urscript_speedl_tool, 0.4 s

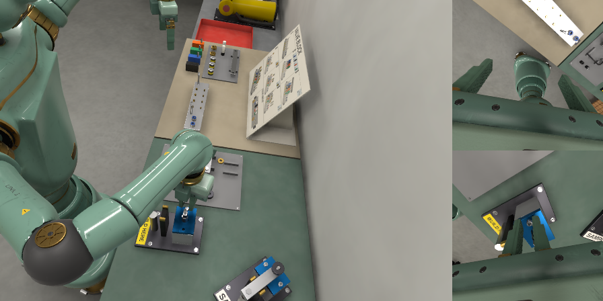R -12 678 372, -1 100 -7, 95 -1 -32, 17. L -127 507 883, 0 100 0, 33 0 -94, 110. Base. Camera 1653, 10 76 64, 99 -13 0

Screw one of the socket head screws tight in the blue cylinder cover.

speedl(in_tool([-0.010, 0.001, 0.016, -0.01, 0.02, -1.68]), a=5) # right
rq_move(255) # right
speedl(in_tool([0.000, 0.000, 0.000, 0.00, 0.00, 0.00]), a=5) # left
rq_move(0) # left
set_base([0.000, 0.000, 0.000])
